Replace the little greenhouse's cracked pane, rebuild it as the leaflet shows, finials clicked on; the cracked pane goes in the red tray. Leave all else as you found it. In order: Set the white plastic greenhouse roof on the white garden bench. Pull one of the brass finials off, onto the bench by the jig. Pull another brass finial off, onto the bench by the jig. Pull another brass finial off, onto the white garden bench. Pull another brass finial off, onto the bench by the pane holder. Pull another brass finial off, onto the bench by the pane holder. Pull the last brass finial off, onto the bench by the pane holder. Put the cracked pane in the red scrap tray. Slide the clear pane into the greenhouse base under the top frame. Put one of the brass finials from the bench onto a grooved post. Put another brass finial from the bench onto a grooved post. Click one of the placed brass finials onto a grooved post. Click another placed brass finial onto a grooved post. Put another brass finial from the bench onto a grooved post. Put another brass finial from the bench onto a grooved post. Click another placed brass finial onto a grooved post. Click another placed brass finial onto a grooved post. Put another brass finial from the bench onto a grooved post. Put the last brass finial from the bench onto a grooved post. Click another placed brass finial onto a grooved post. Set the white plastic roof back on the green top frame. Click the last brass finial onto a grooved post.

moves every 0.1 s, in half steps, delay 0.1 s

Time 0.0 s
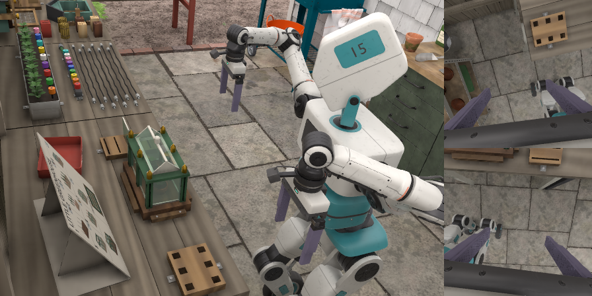C535 R531716632500600500468500595128e585668680 L566699442500600500468500595128e637655437

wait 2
R503502497496502499500
R507506493493504496500
R511510486489506495500
R515510479483506492500e504520510
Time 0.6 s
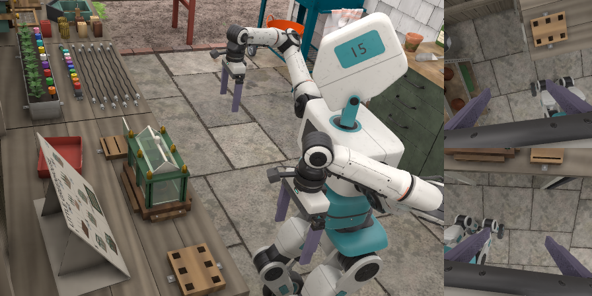C535 R532717632501600497469503595128e585670681 L566699442500600500468500595128e637655437

R519512474477508489500e503526511
R524512467474510486500e500534514
R528512457471510483500e495542514
R530508449467510479500e493546513
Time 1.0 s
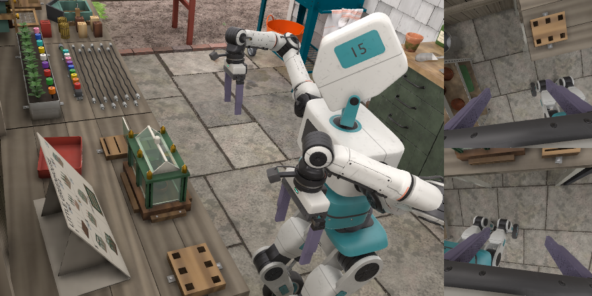C535 R536720626509598481476521595128e586676684 L566699442500600500468500595128e637655437

R533502440464510474500e486554512
R534496433463508472500e480560509
R533488426460504469500e473564505
R527480418457502467500e460572501
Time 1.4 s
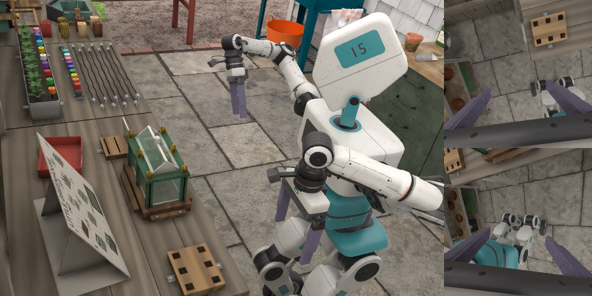C535 R543720613524586455490548587128e583688686 L566699442500600500468500595128e637655437

R516474412457500467500
R506470408460498467500e439570480
R500468405463496467500e430564468
R496464404468492469500e426554459
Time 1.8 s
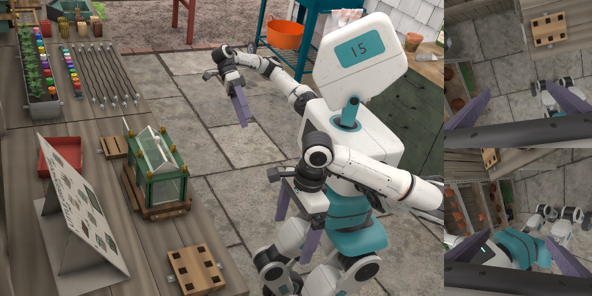C535 R548715594543559432506573568128e572704684 L566699442500600500468500595128e637655437

R494464405474488475500e420542447
R493472412483484483500e421526440
R493482421491482494500e424510435
R493490427497480506500e430488435
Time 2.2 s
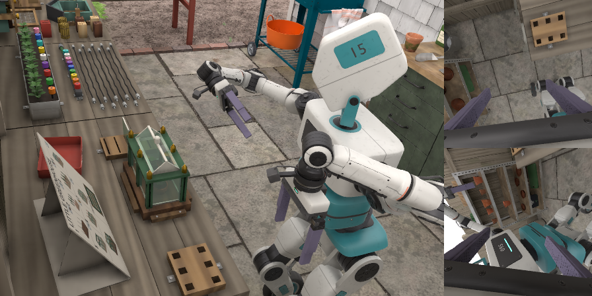C535 R547707573560536428516583554128e554713672 L566699442500600500468500595128e637655437

R496494427502480510500e433472429
R500496425506480514500e438460426
R505500426512480517500e444448420
R508502429516482521500e454438419 Le501498499
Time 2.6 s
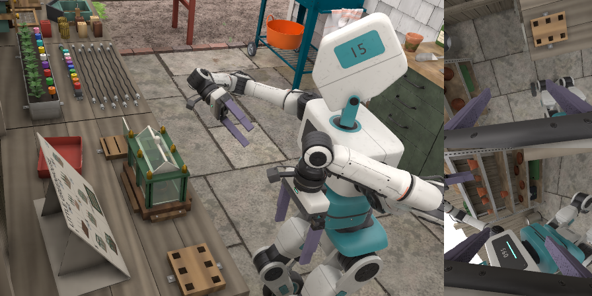C535 R547706556569540440502582557128e539708655 L566699442500600500468500595128e637656438

R508506432519484524500e466424423
R505510438522486527500e476420421
R501512445524490529500e488416424
R497514452523492531500e499414429
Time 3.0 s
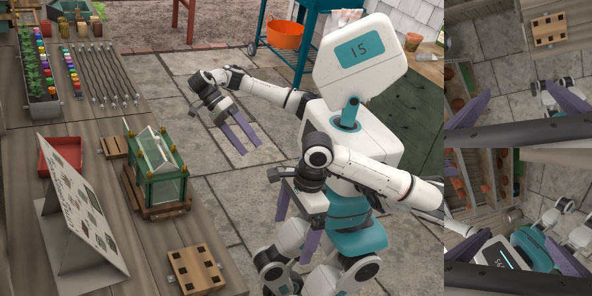C535 R548707541567560457479572567128e531692636 L566699442500600500468500595128e637655437

R491514461523494534500e509414431
R485512466525496535500e520414436
R478508473523498534500e527418440
R474504481522502535500e535422447
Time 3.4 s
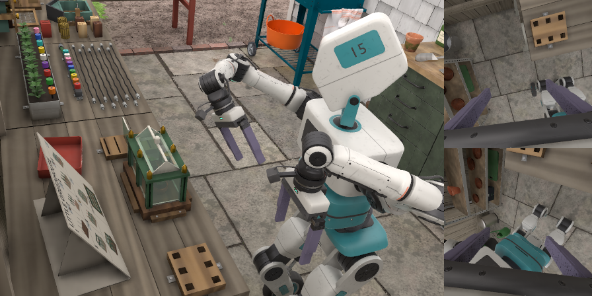C535 R547710532551582473460550577128e533673620 L566699442500600500468500595128e637655437

R470498485520504534500e538430453
R467494491519504532500e540440456
R466492495517504531500e540446461
R469488498515504528500e541454467
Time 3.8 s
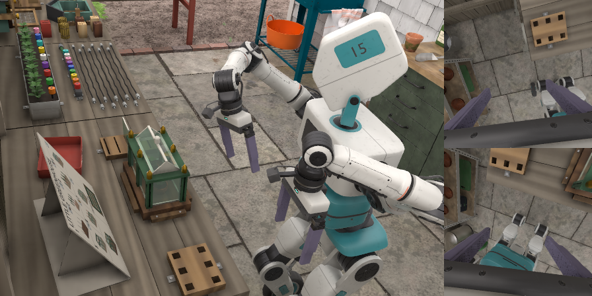C535 R540710529528595487451526583128e541657609 L566699442500600500468500595128e637655437

R472484500512504525500e538460473
R475484500512504522500e534468477
R479486502509504520500e528474480
R483488500506504514500e522480486
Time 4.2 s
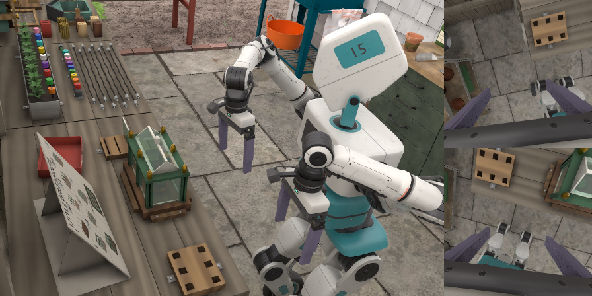C535 R534707528508600496451507587128e549649602 L566699442500600500468500595128e637655437

R487490502504502510500
hold
hold
hold
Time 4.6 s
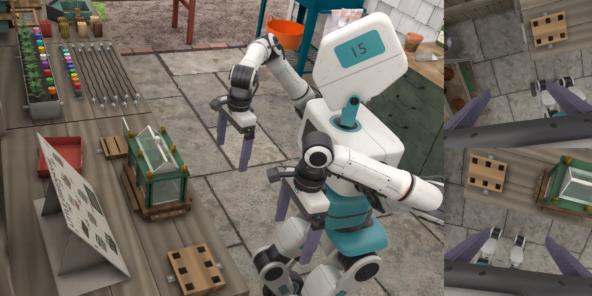C535 R531705528500600500452500588128e553646600 L566699442500600500468500595128e637655437

B500500497
B500500489
B500500477
R499500501 L499500501 B500500464
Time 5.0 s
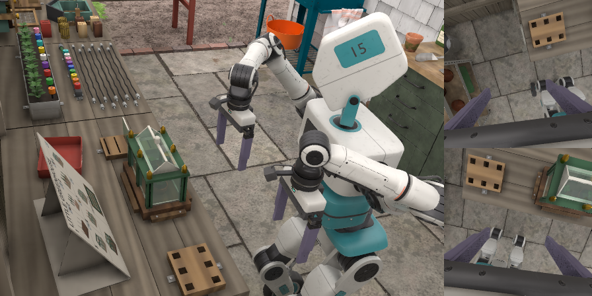C535 R530705531500600500454500589128e553646601 L563699444500600500470500595128e635655437

L497500503 B500500453
R499500501500502500500 B500500444
R500500503 B500500437
B500500431
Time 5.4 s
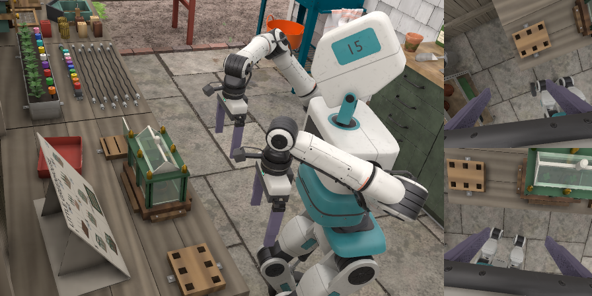C535 R527705547500600500469500595128e559646612 L546699457500600500485500599128e618655439

B500500427
L499500501 B500500425
B500500426
B500500429
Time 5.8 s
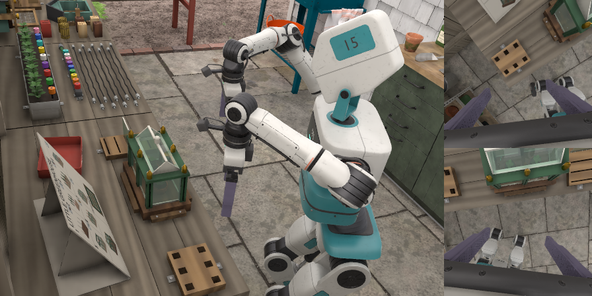C535 R527705572500600500491500600128e573646628 L525699480500600500508500600128e591655446

B500500434
B500500440
L501500499 B500500448
B500500458
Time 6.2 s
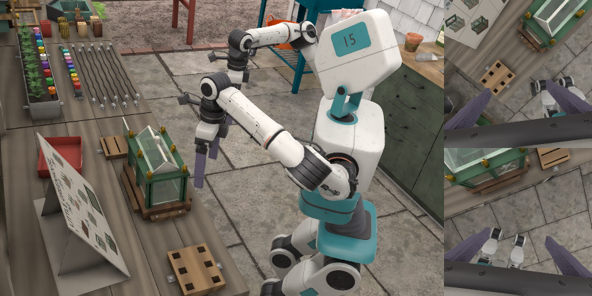C535 R531705594500600499511501599128e588646639 L511699503500600500528500596128e569655457

B500500470
R499500499 L500500497 B500500482
B501500493
R500500497 L500500497 B508500499
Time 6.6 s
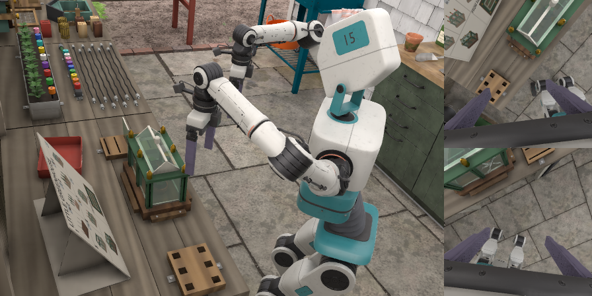C535 R534705602500600499519500598128e596646643 L507699513500600500535500594128e559655464

B520500501
R496502501500498500500 B533500500
B544500500
B552500500
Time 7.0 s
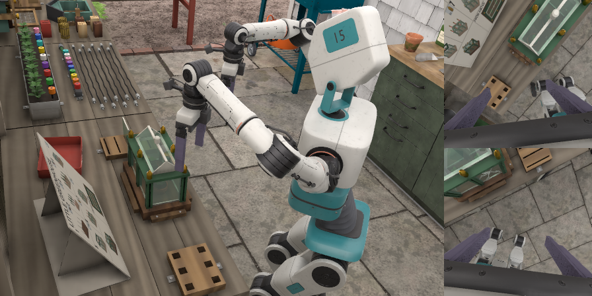C535 R525705605500600500518500598128e589646646 L497699516500600500535500594128e551655467

B558500500
B561500500
B561500500
B557500499
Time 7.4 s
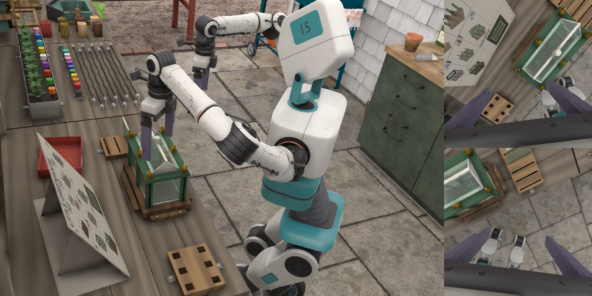C535 R500705614500600500518500598128e565646655 L473699526500600500535500594128e528655475

R501498499 B551500499
B543500500
B533500500
B521500500
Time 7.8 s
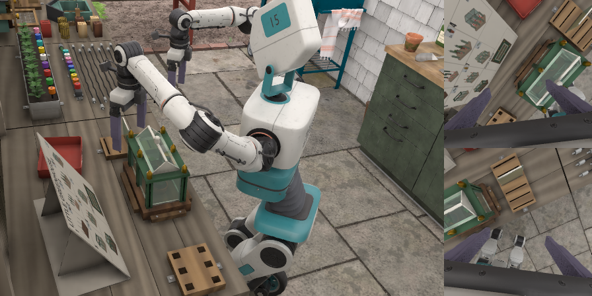C535 R480705622500600500518500598128e544646663 L452699534500600500535500594128e506655484

L504498499 B508500501
B500500507
B498500519
L500500497 B499500532
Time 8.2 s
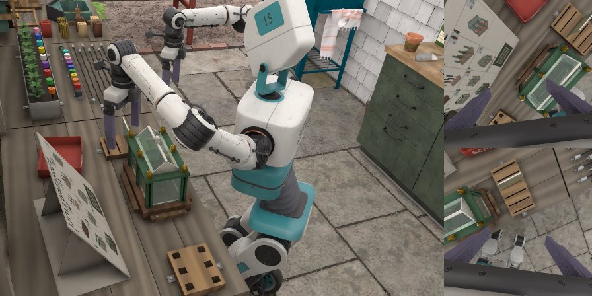C535 R476705622500600500517500599128e538646665 L450699533500600500534500594128e502655485

B501500544
R499500499 L500500497 B501500555
R500500497 B501500564
B500500569
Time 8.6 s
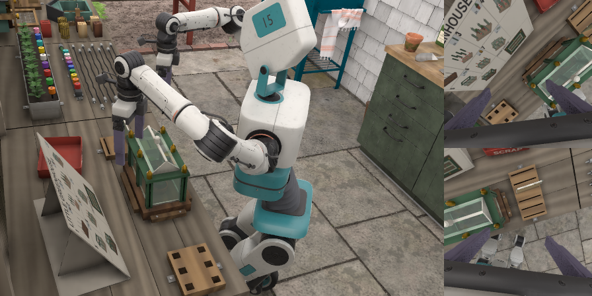C535 R471705606500600500502500600128e528646659 L459699514500600500520500598128e515655476

L501500499 B500500572
R500500500 B500500573
B500500572
B500500568
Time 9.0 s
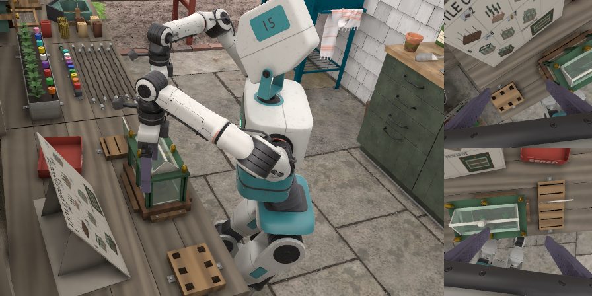C535 R468705582500600500480500598128e512646646 L477699489500600500497500600128e540656465

B500500561
B500500552
L499500501 B500500541
R499500501 B500500529
